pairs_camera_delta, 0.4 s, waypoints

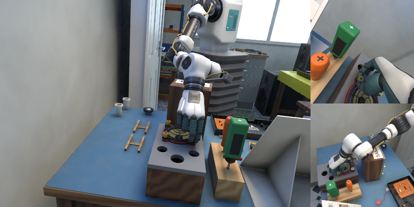R 116 101 646, -7 93 36, -14 35 -93, 8, tips 15 36 123, 24 59 125, 7 58 124, -10 40 65, -21 39 59. Base. Camera 456, 7 -93 -36

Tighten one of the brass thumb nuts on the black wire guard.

position x=+1 y=+0 z=+1 rotation rx=-1.5 ry=+21.2 rz=+8.2 grip=-8 thumb thumb_x=+3 thumb_y=+20 thumb_z=-8 index index_x=-3 index_y=-13 index_z=-5 middle middle_x=-1 middle_y=-9 middle_z=-3 ring ring_x=+0 ring_y=+0 ring_z=-3 little little_x=+1 little_y=+0 little_z=-2 | base forward=+0 left=+0 turn_left=+0.0
